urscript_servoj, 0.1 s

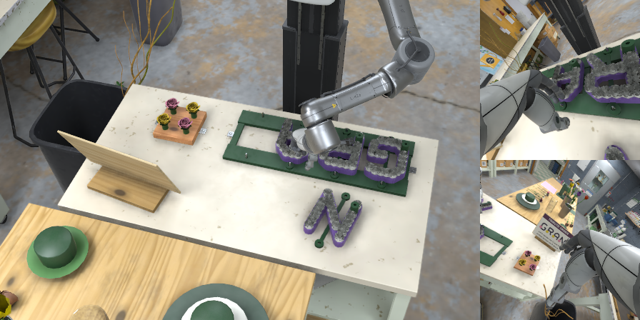R joints 13 111 25 130 -77 79 -129, 384 -301 468, 0 0 -100, 100 0 0, 104, tips 9 -10 133, 25 112 135, 7 113 135, -11 113 131. L joints 59 45 -57 78 110 -90 -101, 622 209 90, 5 -7 -100, 76 65 -1, 41, tips 14 -22 134, 26 -79 136, 7 -79 135, -11 -44 71. Torso joints 871. Base. Camera 1744 552 1460, -58 -29 -76, -39 92 -5
servoj([0.2289, 1.9307, 0.4364, 2.2743, -1.3519, 1.3741, -2.2499]) # right
rq_move(0) # right
set_thumb([0.009, -0.010, 0.133]) # right
set_index([0.025, 0.112, 0.135]) # right
set_middle([0.007, 0.113, 0.135]) # right
set_ring([-0.011, 0.113, 0.131]) # right
servoj([1.0284, 0.7862, -0.9990, 1.3661, 1.9218, -1.5674, -1.7577]) # left
rq_move(154) # left
set_thumb([0.014, -0.022, 0.134]) # left
set_index([0.026, -0.079, 0.136]) # left
set_middle([0.007, -0.079, 0.135]) # left
set_ring([-0.011, -0.044, 0.071]) # left
set_torso([0.871])
set_base([0.000, 0.000, 0.0000])

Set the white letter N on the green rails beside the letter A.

servoj([0.2290, 1.9320, 0.4364, 2.2735, -1.3506, 1.3741, -2.2506]) # right
servoj([1.0309, 0.7873, -0.9564, 1.2052, 1.9212, -1.4638, -1.7170]) # left
rq_move(155) # left
set_ring([-0.011, -0.043, 0.071]) # left
